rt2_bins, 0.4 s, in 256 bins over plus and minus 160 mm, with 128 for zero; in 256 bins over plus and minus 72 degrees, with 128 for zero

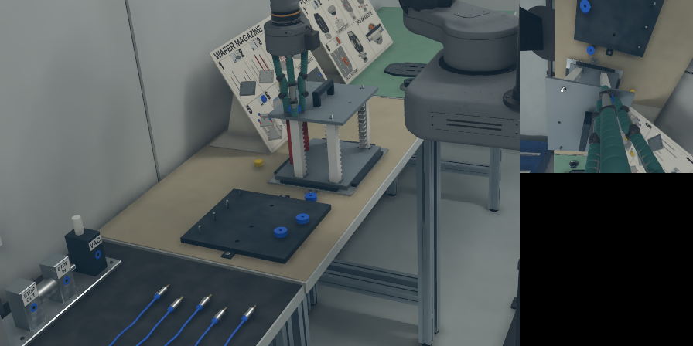R 494 -81 181, 0 0 -100, 57 82 0, 25. Base. Camera -254 1369 841, 46 -77 -45, -88 -46 -10

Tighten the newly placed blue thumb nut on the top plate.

0 128 128 128 128 128 95 224 128 128 128
